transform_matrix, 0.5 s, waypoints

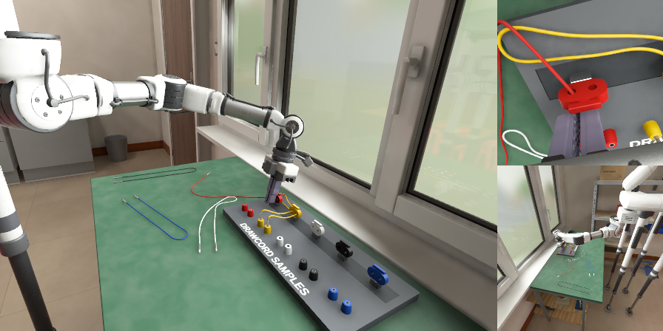R 767 -5 46, -26 0 -96, -2 -100 0, 4. Base. Camera 323 -627 452, 47 80 -37, 87 -49 3
matrix: 0.964 -0.020 -0.264 0.767 -0.020 -1.000 0.003 -0.005 -0.264 0.002 -0.964 0.046; gripper: 0.004
base: 0.000 0.000 0.000

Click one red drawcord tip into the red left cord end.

matrix: 1.000 -0.010 -0.019 0.728 -0.010 -1.000 0.001 -0.003 -0.019 -0.001 -1.000 0.062; gripper: 0.000
